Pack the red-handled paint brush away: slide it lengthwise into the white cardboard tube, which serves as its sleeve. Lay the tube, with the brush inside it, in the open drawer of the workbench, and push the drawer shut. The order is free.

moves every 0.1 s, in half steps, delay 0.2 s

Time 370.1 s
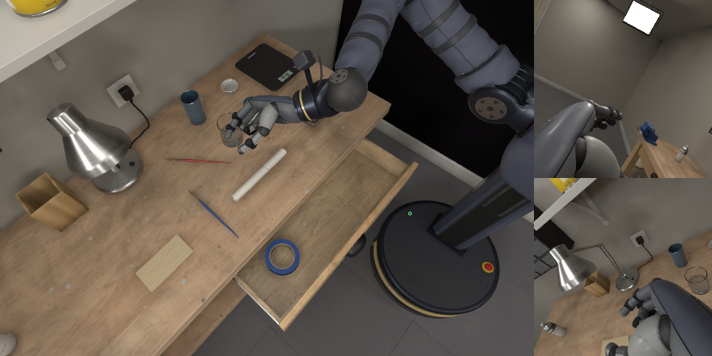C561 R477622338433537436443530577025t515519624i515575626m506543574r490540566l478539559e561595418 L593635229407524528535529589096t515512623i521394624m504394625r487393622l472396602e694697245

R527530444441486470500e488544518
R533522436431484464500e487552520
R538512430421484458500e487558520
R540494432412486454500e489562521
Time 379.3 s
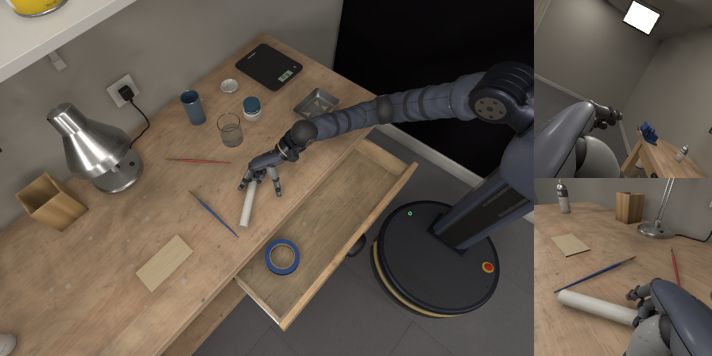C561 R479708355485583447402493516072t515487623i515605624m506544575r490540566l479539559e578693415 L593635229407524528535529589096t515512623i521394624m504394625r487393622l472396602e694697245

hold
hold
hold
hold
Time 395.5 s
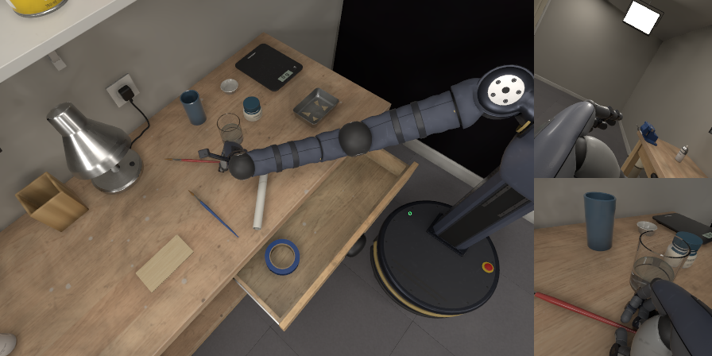C561 R447715384453588504509500600001t518534607i518557608m507543574r490540566l479539560e547673374 L593635229407523528535529589096t515512623i521394624m504394625r487393622l472396602e694697245

Rt500503500
Rt500503500
Rt500499500
Rt500501499i501497498r500500499
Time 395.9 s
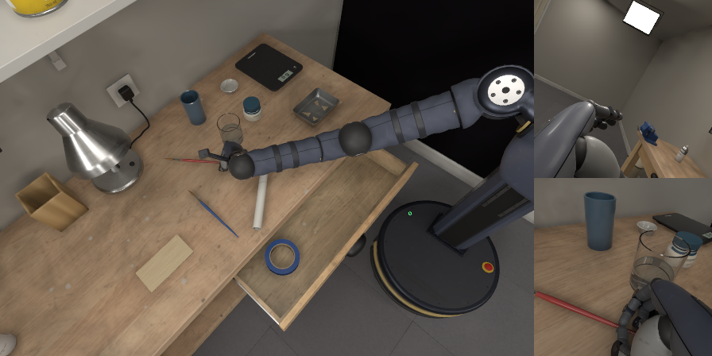C561 R447715384453588504509500600000t518537607i519552608m507543574r490540566l479539560e547673374 L593635229407523528535529589096t515512623i521394624m504394625r487393622l472396602e694697245

Rt500503497i501494496m500500497r500500497l500500498
Rt500505497i501493496
Ri500495497m500500497r500500497l501500497
Rt500504498m500500497r500500497
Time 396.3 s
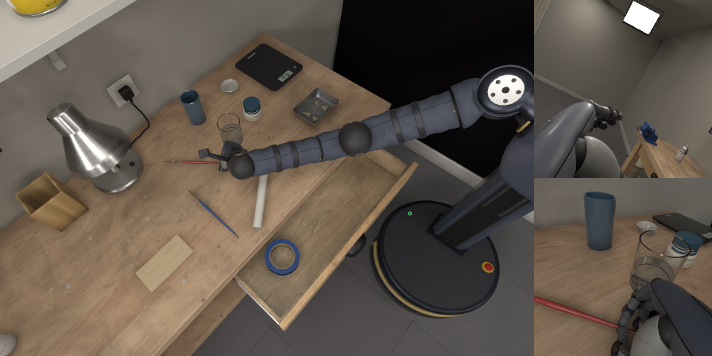C561 R447715384453588504509500600000t518537606i520551608m507544572r491540564l479539558e547673374 L593635229407524528535529589096t515512623i521394624m504394625r487393622l472396602e694697245

Rt500502499i500497498m500500497l500500498
R500502500t500503499m500500497r499500497l500500498
Rt500504498i501496498m500500497l500500498
R500500500i501496497m500500497r500501497l500501498
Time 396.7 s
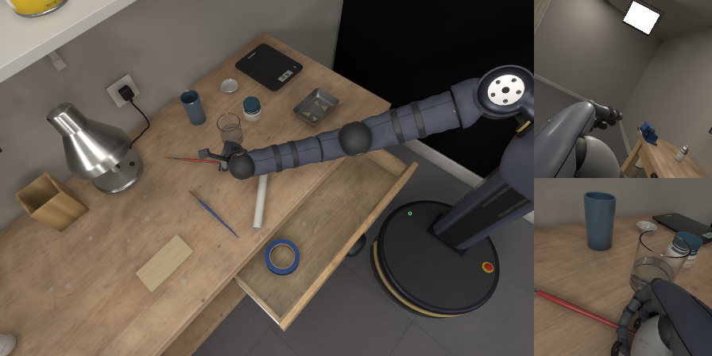C561 R447715384453588504509500600000t518536606i519551608m507544568r490540561l479539555e547673374 L593635229407524528535529589096t515512623i521394624m504394625r487393622l472396602e694697245

Rt500505498i501495497m500500497l500501498
Ri501496497r500501498l500501498
Rt500502499i500498499m500501499r499501499
Rm500501500r499501500
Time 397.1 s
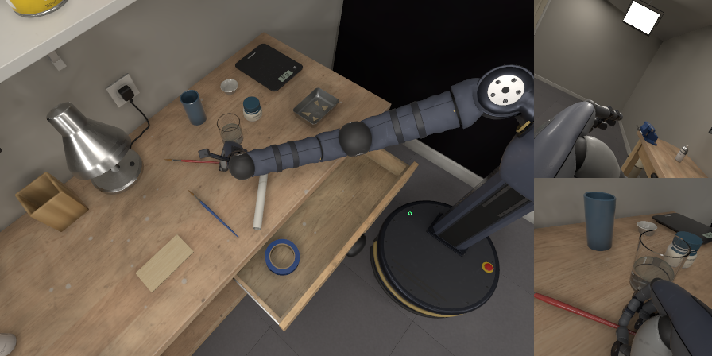C561 R447715384453588504509500600000t518536606i520551608m507544565r490541558l479541553e547673374 L593635229407524528535529589096t515512623i521394624m504394625r487393622l472396602e694697245

Rm500500501r500501501l500500501
R504498499500496500500m500500502
R514496498502492500500
R529496499502486500500t500503499i501497498r500500501
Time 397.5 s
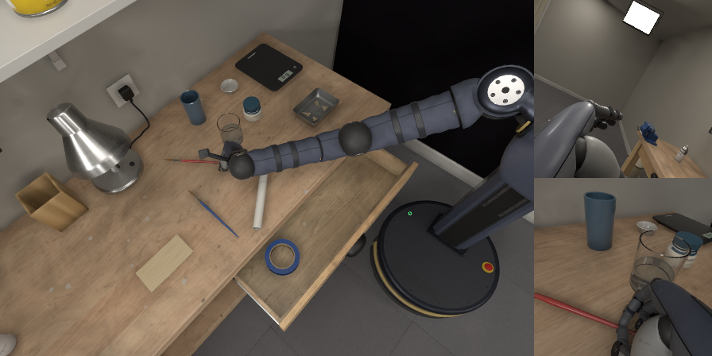C561 R447715384453588504508500600000t518536606i519551608m507544565r490542558l478541553e547673374 L593635229407524528535529589096t515512623i521394624m504394625r487393622l472396602e694697245

R542498495500480500500
R552500493498474500500
R558500491500470500500t500504498i500496497
R556500492500472500500i500495497m500500499r500500499l501500499
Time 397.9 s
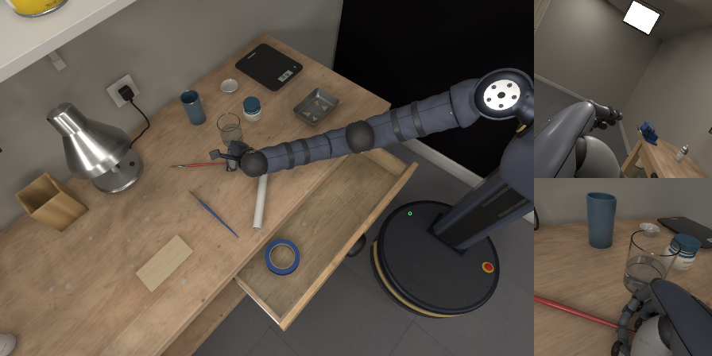C561 R454714383453588498496500600000t518537606i520551608m507544566r490542559l478541553e552682382 L593635229407524528535529589096t515512623i521394624m504394625r487393622l472396602e694697245

R546500492500476500500t501505498i501495497m500500498r500501498l500501499
R531500494500482500500t500506497i501494496m500500497l500501498
R520500497500490500500t500505498i501495497r500501498
R510500499500494500500t500503499i500497499m500501500r500500499
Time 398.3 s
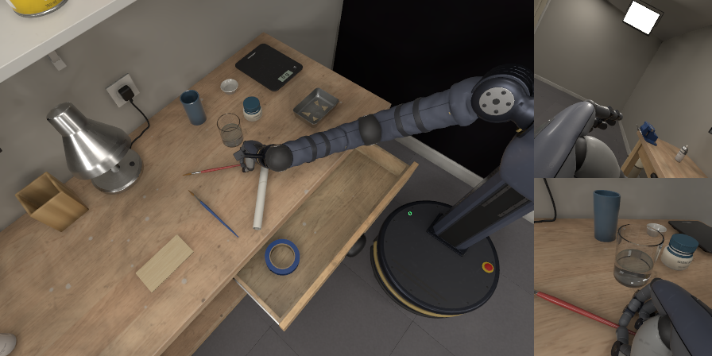C561 R466714381454588489476499597000t518537606i519551608m507544564r490543558l478542552e564692396 L593635229407523528535529589096t515512623i521394624m504394625r487393622l472396602e694697245

R504502499t501500500i500499500m500500502r500499501l500499501
R500502500t500498500i500502500
Rt500497500i500503500
R500496500t500495500i500505500r500500501
